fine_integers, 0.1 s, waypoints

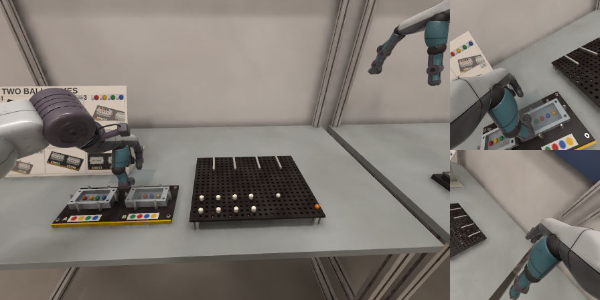R 603 -676 1137, 0 0 -100, 100 0 0, 119, tips 21 -14 152, 30 130 154, 6 130 155. L 794 12 878, -6 -10 -99, -94 35 2, 31, tips 24 -23 137, 25 -92 136, 9 -56 79. Base. Head -23 31. Camera 262 -35 1246, 79 -34 -52, -39 -92 0
60287,-67609,113734,22196,22193,17,11900,2132,-1361,15190,2994,12959,15360,575,13026,15451,79367,1179,87788,17350,-24900,697,3112,2377,-2261,13656,2470,-9231,13619,864,-5596,7904,0,0,0,-4047,5430

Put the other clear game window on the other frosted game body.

60227,-67662,113769,22218,22208,-1,11900,2124,-1353,15192,2996,12954,15362,572,13022,15453,80744,12012,86788,17434,-24826,617,1531,2427,-3003,13463,2560,-8527,13427,866,-5517,7967,-36,3,-5,-4014,5565
